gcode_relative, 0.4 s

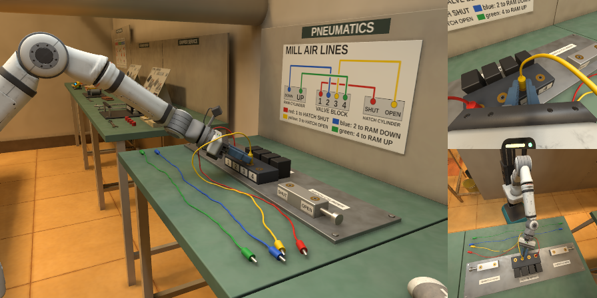R 785 -268 66, 66 -59 -46, -66 -75 0, 14. Camera 101 -917 362, 65 71 -27, 74 -67 1

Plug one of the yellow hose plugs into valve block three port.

G91 G1 X0.0 Y-0.1 Z-3.8 A0.5 B0.2 C-0.1 S0.5
